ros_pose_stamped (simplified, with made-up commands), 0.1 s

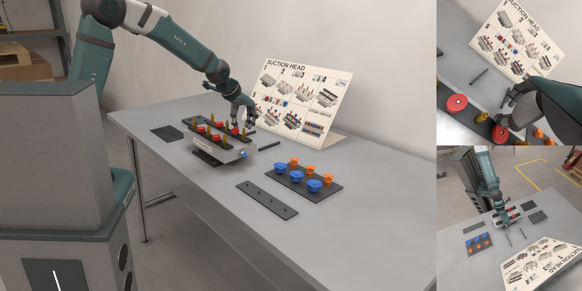R 379 -425 105, 0 0 -100, 57 -82 0, 30, tips 22 25 124, 24 69 125, 6 70 125. Base. Camera -640 -385 511, 90 4 -43, 4 -100 -1
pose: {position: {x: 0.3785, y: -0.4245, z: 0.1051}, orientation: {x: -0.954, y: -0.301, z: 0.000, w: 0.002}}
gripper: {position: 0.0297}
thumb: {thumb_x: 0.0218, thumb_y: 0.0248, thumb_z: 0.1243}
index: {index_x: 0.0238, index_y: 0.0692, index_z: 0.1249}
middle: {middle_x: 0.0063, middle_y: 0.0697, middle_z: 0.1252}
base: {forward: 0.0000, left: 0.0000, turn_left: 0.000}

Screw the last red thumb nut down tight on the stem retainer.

pose: {position: {x: 0.3660, y: -0.4361, z: 0.1050}, orientation: {x: -0.958, y: -0.288, z: 0.000, w: 0.002}}
gripper: {position: 0.0229}
thumb: {thumb_x: 0.0138, thumb_y: 0.0318, thumb_z: 0.1233}
index: {index_x: 0.0238, index_y: 0.0690, index_z: 0.1249}
middle: {middle_x: 0.0063, middle_y: 0.0694, middle_z: 0.1251}
base: {forward: -0.0001, left: 0.0000, turn_left: 0.000}
